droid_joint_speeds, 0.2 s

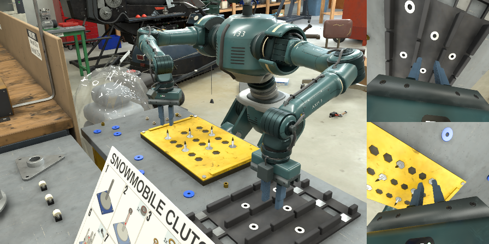R joints 95 4 -99 80 97 -82 32, 452 56 102, 0 0 -100, 69 -72 0, 22. L joints 103 74 -118 72 99 -76 0, 443 561 61, 0 -1 -100, -8 100 -1, 31. Torso joints 309. Base. Camera 979 1039 585, -48 -78 -40, -84 54 -5

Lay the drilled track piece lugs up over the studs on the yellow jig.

[0.11, 0.69, -0.12, 0.48, 0.04, 0.08, -0.97, 0.80, -0.07, -0.01, 0.00, -0.02, 0.02, 0.06, -0.22, 0.72, -0.008, 0.000, 0.000, 0.00]
